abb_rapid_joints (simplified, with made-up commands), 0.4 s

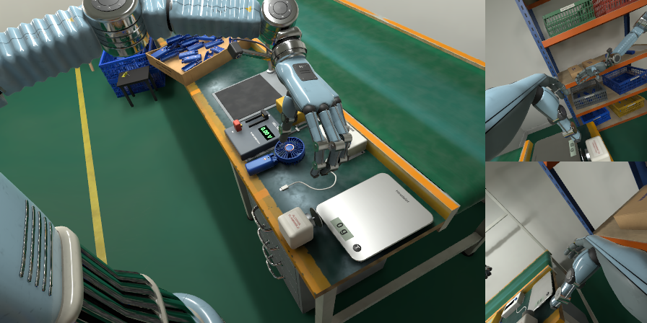R joints -26 60 -6 108 57 14 78, 433 -349 171, 48 85 -22, 86 -50 -4, 108, tips 16 23 126, 25 155 127, 7 155 127, -11 156 122, -28 156 103. L joints 91 31 -93 43 -16 71 109, 568 -52 281, -31 -10 -94, -3 99 -10, 99, tips 16 -31 129, 25 -147 127, 6 -147 127, -11 -148 122, -28 -151 106. Torso joints 424. Camera 381 -378 689, 16 65 -74, 89 -41 -18
T_ROB_R: MoveAbsJ [-25.7,60.2,-6.3,108.0,57.0,13.8,77.6], v10, fine, tool0;
T_ROB_R: g_MoveTo 108.0;
T_ROB_R: Set_thumb [16.1,22.8,126.3];
T_ROB_R: Set_index [24.9,155.3,127.3];
T_ROB_R: Set_middle [6.5,155.1,127.3];
T_ROB_R: Set_ring [-11.4,155.8,122.5];
T_ROB_R: Set_little [-28.0,155.9,103.0];
T_ROB_L: MoveAbsJ [90.9,31.5,-92.9,42.8,-15.7,71.1,109.2], v10, fine, tool0;
T_ROB_L: g_MoveTo 99.0;
T_ROB_L: Set_thumb [16.2,-31.2,128.5];
T_ROB_L: Set_index [24.8,-146.7,127.2];
T_ROB_L: Set_middle [6.4,-146.8,127.4];
T_ROB_L: Set_ring [-11.3,-147.9,122.4];
T_ROB_L: Set_little [-27.8,-150.6,106.3];
Set_torso [423.6];

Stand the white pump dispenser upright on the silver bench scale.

T_ROB_R: MoveAbsJ [-26.6,60.2,-4.7,109.3,56.8,14.1,77.8], v100, fine, tool0;
T_ROB_L: MoveAbsJ [92.1,34.4,-91.6,48.1,-17.3,68.5,110.7], v150, fine, tool0;
T_ROB_L: g_MoveTo 99.1;
T_ROB_L: Set_thumb [16.3,-31.1,128.5];
T_ROB_L: Set_index [24.7,-146.6,126.7];
T_ROB_L: Set_middle [6.4,-146.2,127.2];
T_ROB_L: Set_ring [-11.4,-147.7,122.4];
T_ROB_L: Set_little [-27.9,-151.1,106.5];
Set_torso [385.8];
